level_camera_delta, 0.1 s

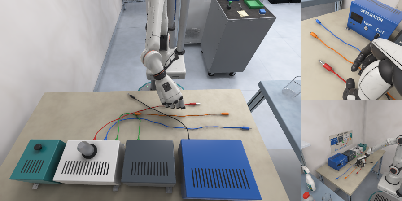R 119 667 466, 33 93 14, 31 4 -95, 9, tips 24 45 155, 25 90 157, 9 62 105, -14 57 94, -30 55 84. Base. Camera 1564, -5 81 58, 100 6 0

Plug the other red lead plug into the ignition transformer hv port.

R540505512498483497499t499501499i500499500m500500500r500500500l500500500 B500500500
